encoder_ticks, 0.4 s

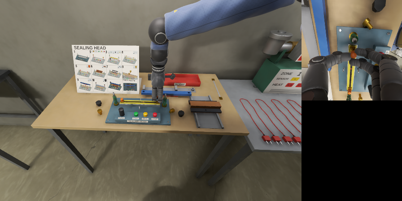R joints 118 27 -118 115 -66 16 1, 683 -83 72, 0 0 -100, -99 11 0, 0, tips 0 -12 159, 15 17 161, -15 3 158. Torso joints 603. Base. Head -4 43. Camera 139 -10 573, 72 -5 -69, -7 -100 0
3388,2355,703,3354,1293,2231,2064,0,0,-12,159,15,17,161,-15,3,158,603,0,0,2048,2002,2542

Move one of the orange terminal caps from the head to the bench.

3396,2354,707,3353,1290,2242,2037,0,0,-8,157,15,8,156,-15,3,158,603,0,0,2048,2002,2542
